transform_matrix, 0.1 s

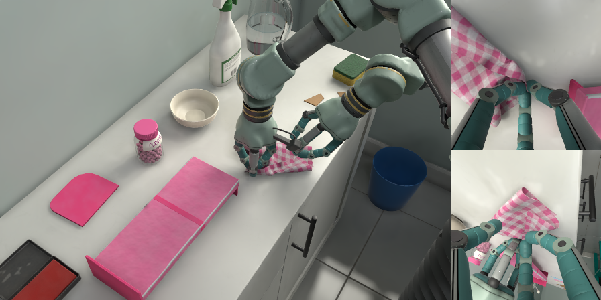R 424 366 845, 7 59 -81, -100 5 -5, 24, tips 0 -45 146, 7 4 146, -7 4 146. L 418 473 818, -8 2 -100, -95 31 8, 0, tips 0 8 150, 6 -5 145, -5 -4 145. Camera -219 665 1593, 66 -13 -74, -19 -98 0
right matrix: -0.012 -0.998 0.066 0.424 -0.807 0.048 0.589 0.366 -0.590 -0.047 -0.806 0.845; gripper: 0.024; thumb: 0.000 -0.045 0.146; index: 0.007 0.004 0.146; middle: -0.007 0.004 0.146
left matrix: -0.309 -0.948 -0.077 0.418 -0.951 0.309 0.024 0.473 0.001 0.081 -0.997 0.818; gripper: 0.000; thumb: 0.000 0.008 0.150; index: 0.006 -0.005 0.145; middle: -0.005 -0.004 0.145

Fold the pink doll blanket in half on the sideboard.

right matrix: -0.007 -0.997 0.072 0.426 -0.808 0.048 0.587 0.366 -0.589 -0.054 -0.807 0.836; gripper: 0.022; index: 0.005 0.003 0.145; middle: -0.005 0.003 0.145
left matrix: -0.310 -0.948 -0.076 0.416 -0.951 0.309 0.024 0.475 0.001 0.079 -0.997 0.832; thumb: 0.000 0.000 0.147; index: 0.003 -0.002 0.143; middle: -0.002 -0.001 0.143
